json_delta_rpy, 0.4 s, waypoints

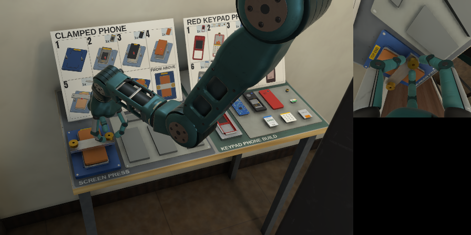R 516 35 48, -8 1 -100, -97 23 8, 35, tips 0 -26 153, 23 13 152, -22 13 152. Base. Camera -151 439 818, 51 -54 -67, -68 -73 7

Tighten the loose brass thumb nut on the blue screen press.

{"arm": {"position": {"x": -2.5, "y": 0.9, "z": -1.6}, "rotation": {"roll": 0.2, "pitch": -0.6, "yaw": 9.1}, "index": {"index_x": -0.6, "index_y": -0.2, "index_z": -0.1}, "middle": {"middle_x": -0.3, "middle_y": -0.4, "middle_z": -0.1}}, "base": {"forward": -0.1, "left": 0.0, "turn_left": 0.0}}
